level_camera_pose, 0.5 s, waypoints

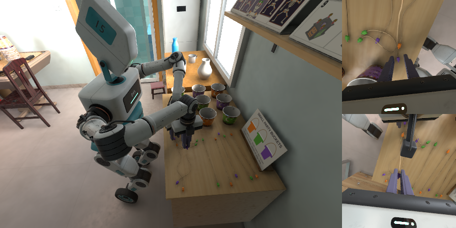R 52 623 463, 0 100 0, 95 0 31, 10. L -2 751 624, -3 100 5, -87 0 -49, 32. Base. Camera 799, -2 67 75, 100 4 0
R513656366500600500595500531010 L500688406497600505413500451032 B500500500

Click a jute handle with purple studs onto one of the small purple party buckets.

R513656366500600500595500531000 L500689406497600505412500453029
